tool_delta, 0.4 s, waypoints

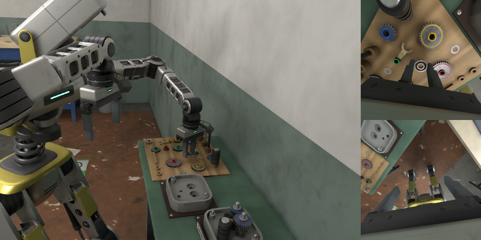R -188 333 690, 0 100 0, -37 0 -93, 110. L 66 586 1006, 0 100 0, -73 0 -68, 31. Base. Camera 621, 2 40 92, 100 -5 0

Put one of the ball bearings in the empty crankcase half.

R500500500 L569556469500500525469
